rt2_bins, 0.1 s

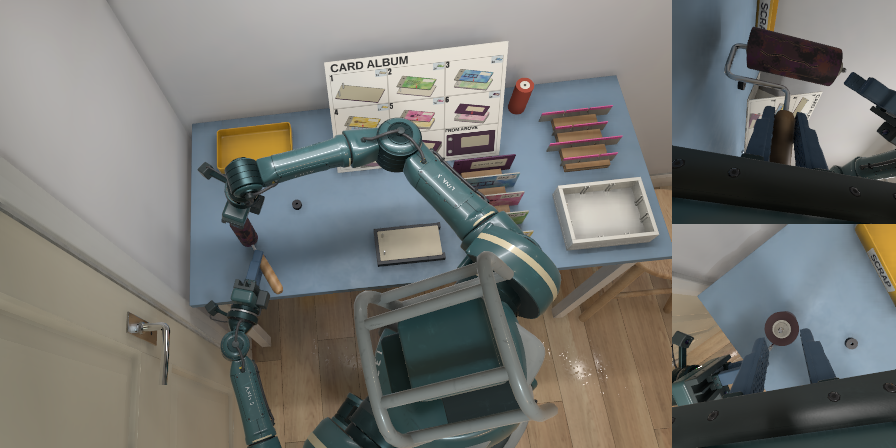R 579 -20 990, 25 12 -96, 41 -91 -1, 36. L 510 17 895, 47 -88 -2, 1 -1 100, 21. Base. Camera 37 161 2119, 29 -24 -93, -76 -64 -7

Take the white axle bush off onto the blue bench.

0 128 129 127 128 128 128 172 128 128 128 128 128 128 254 128 128 128
